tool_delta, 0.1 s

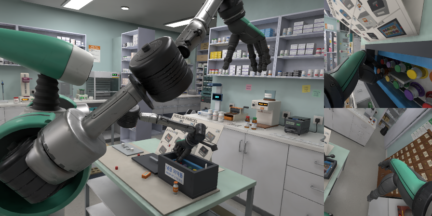R 238 -33 669, 0 100 0, 93 0 38, 96, tips 15 -12 123, 21 106 124, 4 106 125, -13 107 122, -28 104 102. L 93 427 1051, -52 85 -6, -1 -8 -100, 6, tips 15 -32 124, 16 -59 126, 7 -45 62, -10 -42 56, -22 -42 51. Base. Camera 523, 1 15 99, 100 -4 0

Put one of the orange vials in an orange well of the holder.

R500500500 L500500502503504499494t501488496i502512496m500501500r500500500l500500500 B500500500
